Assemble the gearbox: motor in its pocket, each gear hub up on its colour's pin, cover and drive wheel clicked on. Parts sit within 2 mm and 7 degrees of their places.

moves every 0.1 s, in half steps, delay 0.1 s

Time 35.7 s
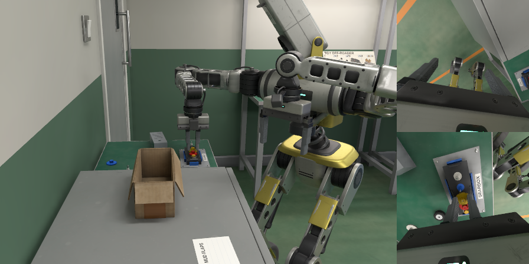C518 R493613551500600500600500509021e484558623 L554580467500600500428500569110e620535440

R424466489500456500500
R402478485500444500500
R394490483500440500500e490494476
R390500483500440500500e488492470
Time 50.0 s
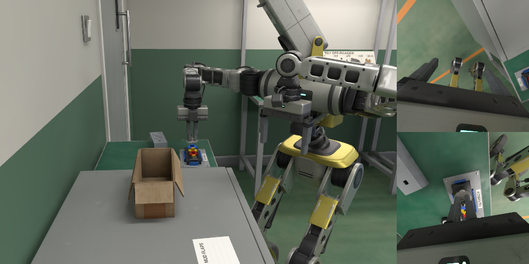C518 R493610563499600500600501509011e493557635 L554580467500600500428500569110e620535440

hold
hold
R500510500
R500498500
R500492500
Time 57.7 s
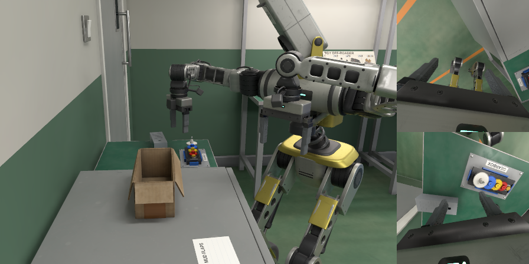C518 R479602573500600500546500411074e499556642 L554580467500600500428500569110e620535440

R472506518500570502500e504506506
R472508518500568502500e506504506
R472508518500568500500
R472510518500568500500
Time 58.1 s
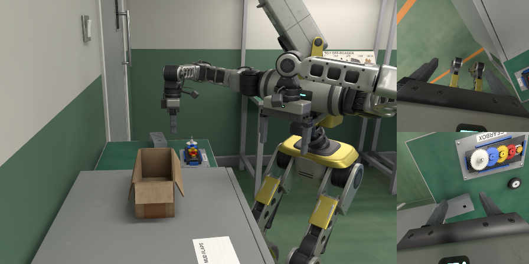C518 R473603576500600500502500400074e500557643 L554580467500600500428500569110e620535440

R472510518500570500500
R472510516500570500500
R472510516500568500500
R474512516500568500500
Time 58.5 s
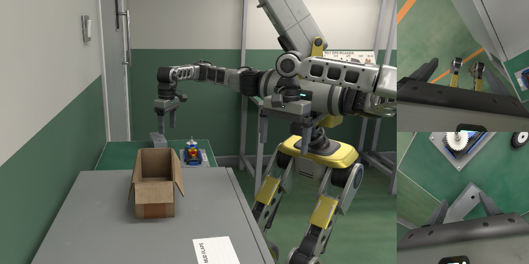C518 R466606580500600500446500416074e501556644 L554580467500600500428500569110e620535440

R474512518500570500500
R474514518500570500500
R474516516500566500500
R480514512502556500500
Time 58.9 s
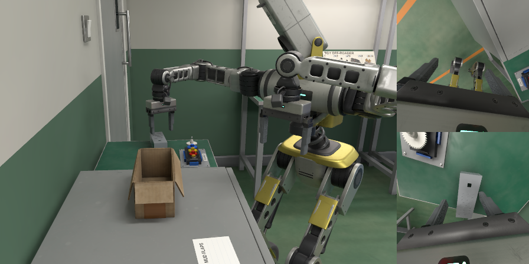C518 R461608584500600500414500449074e501556644 L554580467500600500428500569110e620535440

R486510508502542500500
R494506504500522502500
hold
R500500500500500500500
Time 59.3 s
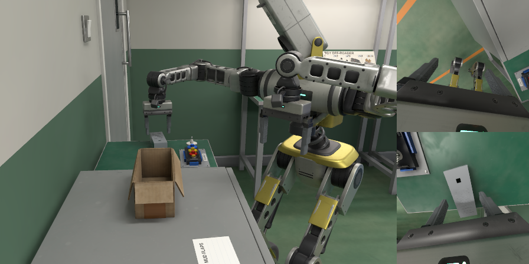C518 R458611586500600500402500479074e501555644 L554580467500600500428500569110e620535440

hold
hold
hold
R500524502500496500500
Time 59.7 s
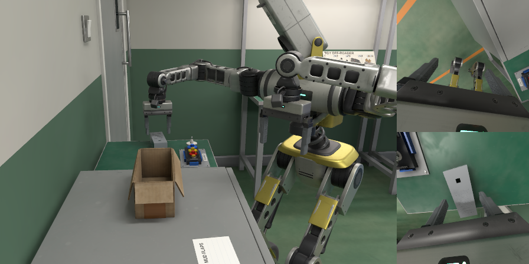C518 R458611586500600500402500479074e501555644 L554580467500600500428500569110e620535440

R500548504500494500500e500506502
R500544504500496500500e498508502
R498526500
R500512498
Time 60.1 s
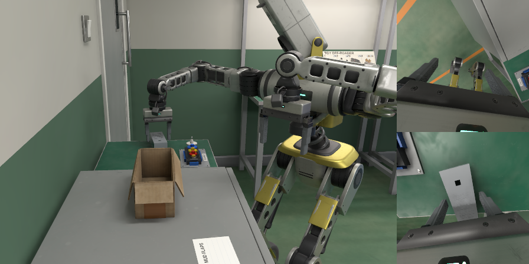C518 R458619586500600500403500476074e501556644 L554580467500600500428500569110e620535440

R500506500
hold
R500500500500500500474
hold
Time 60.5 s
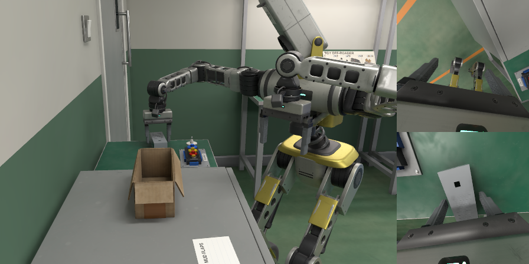C518 R458620586500600500403500476059e501556644 L554580467500600500428500569110e620535440

hold
hold
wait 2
R502486500500480500500
R504472496500460500500
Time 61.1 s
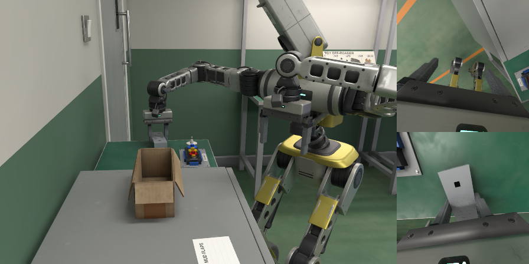C518 R458620586500600500403500476051e501556644 L554580467500600500428500569110e620535440

R510464492500444500500
R514462486500434500500
R520462482500430500500
R524464478500430500500
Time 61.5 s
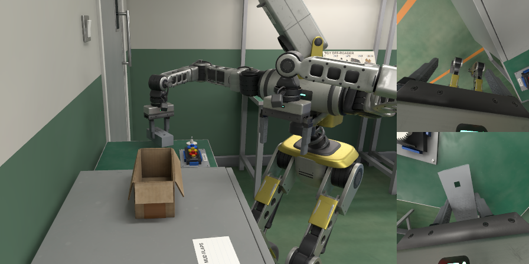C518 R461612584500600500424500435051e501556644 L554580467500600500428500569110e620535440

R526468476500430500500
R528470474500430498500
R530474472500430498500
R530478470500430500500
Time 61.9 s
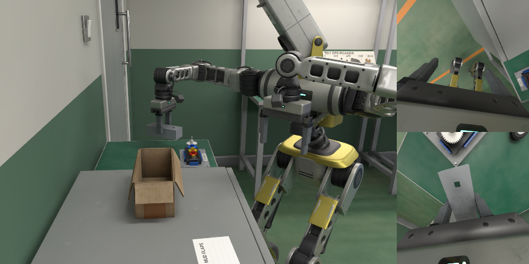C518 R466605579500600500461500408051e500556642 L554580467500600500428500569110e620535440

R532480470500430500500
R532480470500430500500
R532482470500430500500
R534484470500430500500
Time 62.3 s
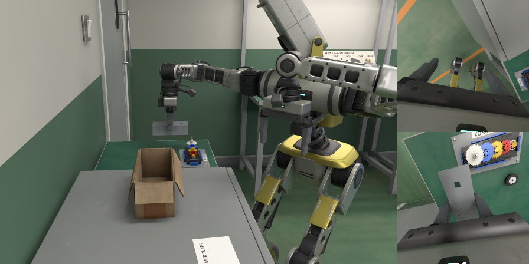C518 R473600572500600500520500402051e496556639 L554580467500600500428500569110e620535440

R534486470500432500500
R534488468500430498500
R534490468500430498500
R534492468500430500500
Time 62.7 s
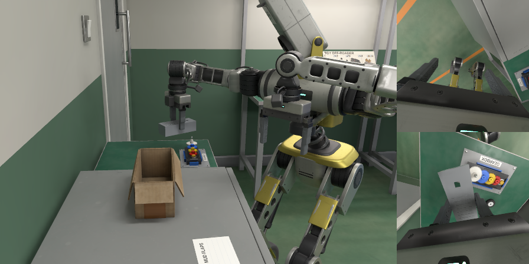C518 R480597566500600500562500422051e493557635 L554580467500600500428500569110e620535440

R536496468498430500500
R536500468500432500500
R536504468500432500500e480496468 Le500500500
R532508468500432498500e482494470
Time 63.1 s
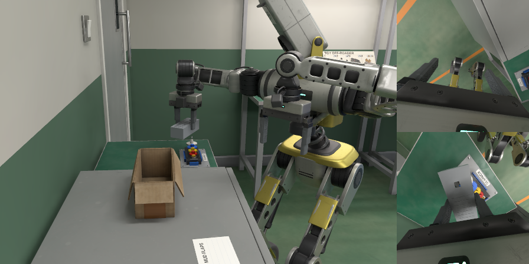C518 R488597558500600500595500470051e487557627 L554580467500600500428500569110e620535440

R524512476500444500500
R516514486500458500500
R510508494500478498500
R504502496
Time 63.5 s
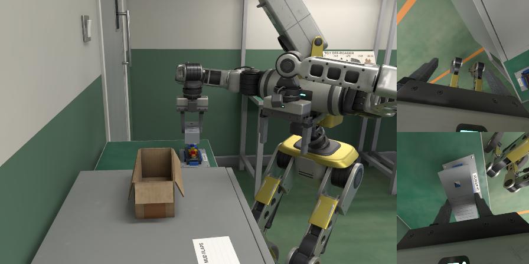C518 R493599553500600500600500506051e485557624 L554580467500600500428500569110e620535440

R502500498498500500500
hold
R500500500
hold
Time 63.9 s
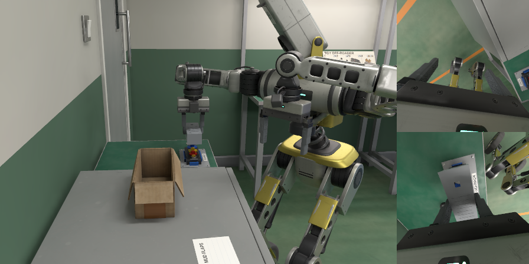C518 R493599553500600500600500509051e485557624 L554580467500600500428500569110e620535440

hold
hold
R500520500
R500540502
R498548502
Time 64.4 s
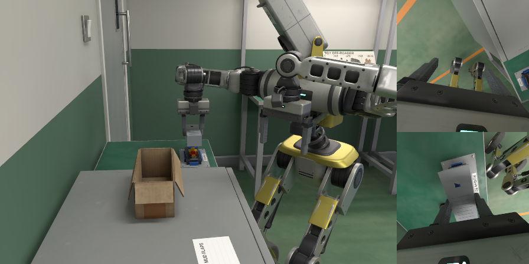C518 R494602553500600500600500509051e485557624 L554580467500600500428500569110e620535440

R498546500
R500540500
R500530500
R500520500
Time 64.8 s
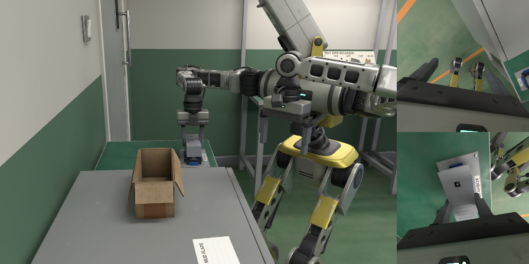C518 R493612553500600500600500509051e485559625 L554580467500600500428500569110e620535440

R500514500
R500508500
hold
hold
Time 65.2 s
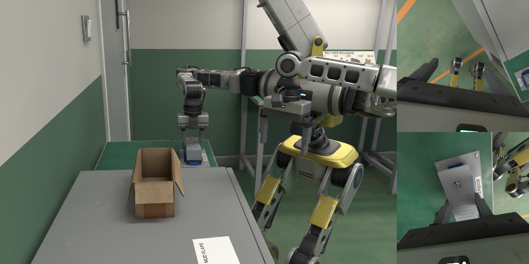C518 R493614553500600500600500509051e485560625 L554580467500600500428500569110e620535440

R500510500500500500490
R500518500
R500526500
R500532502
R500534502
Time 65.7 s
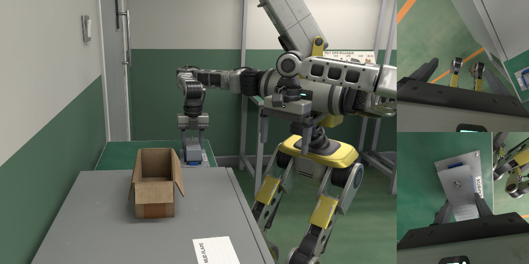C518 R493614553500600500600500509051e485560625 L554580467500600500428500569110e620535440

hold
hold
hold
R500518502
R500504502
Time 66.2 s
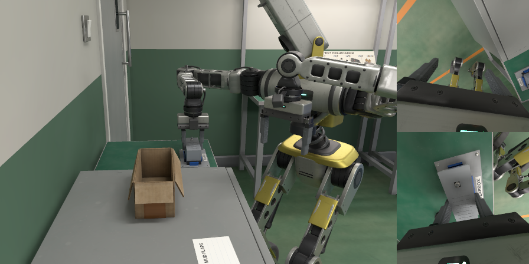C518 R493614553500600499600500509051e485560625 L554580467500600500428500569110e620535440

R500500502
R502500502502500500517
hold
R500500500
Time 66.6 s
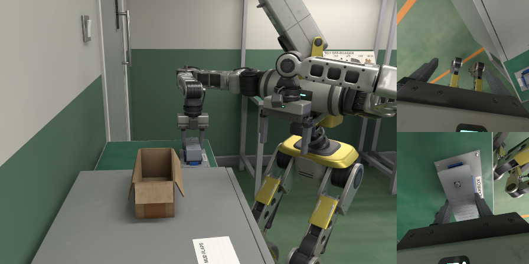C518 R493614553500600500600500509063e485560625 L554580467500600500428500569110e620535440

hold
hold
hold
R500470500
R496444496
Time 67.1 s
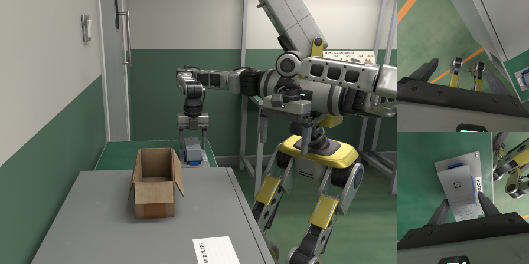C518 R493614553500600501600500509068e485560625 L554580467500600500428500569110e620535440

R476446476
R451466457500500500488
R437488443e473498446
R433508439e475502444
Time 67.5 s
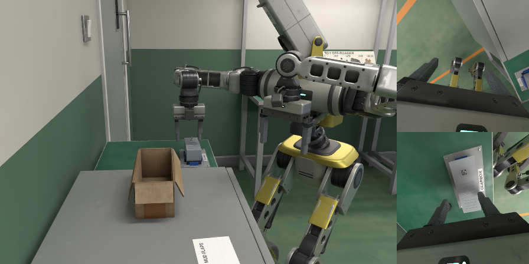C518 R488604548500600500600500509068e482559619 L554580467500600500428500569110e620535440

R439534443e479506448
R447554453e485512454
R462556466e492516468
R478550482
